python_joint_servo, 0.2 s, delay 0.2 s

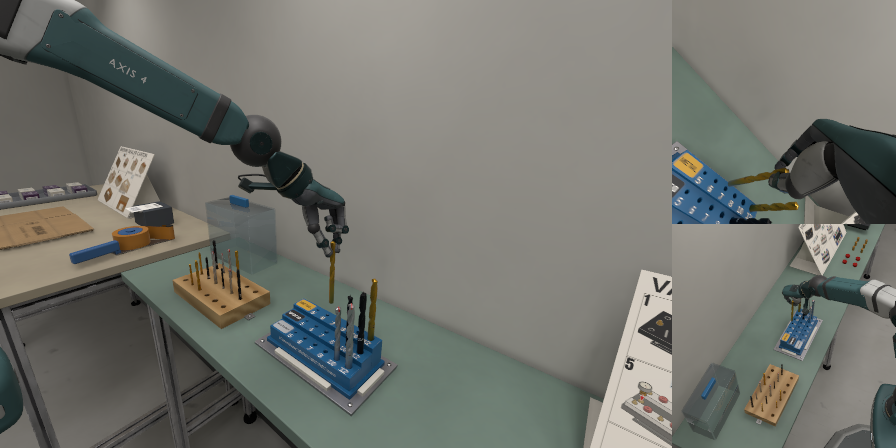R joints 39 16 104 18 -22, 517 -369 219, -4 -26 -96, 93 -37 6, 0, tips 15 36 124, 16 56 126, 6 45 63. Torso joints 618. Base. Camera 15 -613 460, 85 40 -33, 43 -90 2
arm.servo_j([0.681, 0.275, 1.808, 0.309, -0.382])
arm.gripper.move(0.000)
arm.move_thumb(0.015, 0.036, 0.124)
arm.move_index(0.016, 0.056, 0.126)
arm.move_middle(0.006, 0.045, 0.063)
torso.move(0.618)
base.move(0.000, 0.000, 0.000)

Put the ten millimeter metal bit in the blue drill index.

arm.servo_j([0.774, 0.377, 1.720, 0.286, -0.389])
arm.move_thumb(0.016, 0.045, 0.122)
arm.move_index(0.017, 0.048, 0.123)
